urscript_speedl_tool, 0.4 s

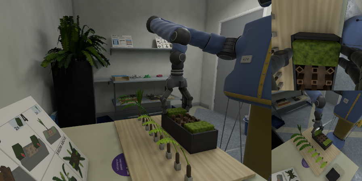R 207 231 681, 0 100 0, 96 0 26, 101, tips 0 -64 176, 15 60 178, -15 60 178. Base. Camera 1132, 0 19 98, 100 2 0

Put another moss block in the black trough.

speedl(in_tool([0.000, 0.002, 0.017, 0.00, 0.00, 0.00]), a=5)
rq_move(111)
set_thumb([0.000, 0.000, 0.000])
set_index([0.000, 0.000, 0.000])
set_middle([0.000, 0.000, 0.000])
set_base([0.000, 0.000, 0.000])
